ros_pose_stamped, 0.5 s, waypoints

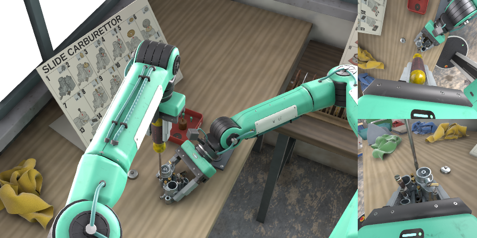R 561 -60 20, 28 84 -47, 95 -32 0, 75. L 574 -43 256, -1 7 -100, -97 -24 -1, 31. Base. Camera 139 433 1053, 40 -51 -76, -79 -61 -1
right_pose: {position: {x: 0.5607, y: -0.0601, z: 0.0201}, orientation: {x: -0.696, y: -0.500, z: -0.418, w: 0.302}}
right_gripper: {position: 0.0750}
left_pose: {position: {x: 0.5740, y: -0.0429, z: 0.2558}, orientation: {x: -0.786, y: 0.617, z: 0.026, w: 0.023}}
left_gripper: {position: 0.0307}
base: {forward: 0.0000, left: 0.0000, turn_left: 0.000}

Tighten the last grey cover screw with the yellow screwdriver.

right_pose: {position: {x: 0.5608, y: -0.0602, z: 0.0200}, orientation: {x: -0.696, y: -0.501, z: -0.418, w: 0.301}}
right_gripper: {position: 0.0652}
left_pose: {position: {x: 0.5747, y: -0.0433, z: 0.2548}, orientation: {x: -0.357, y: 0.933, z: 0.015, w: 0.031}}
left_gripper: {position: 0.0000}
base: {forward: -0.0001, left: 0.0002, turn_left: 0.000}
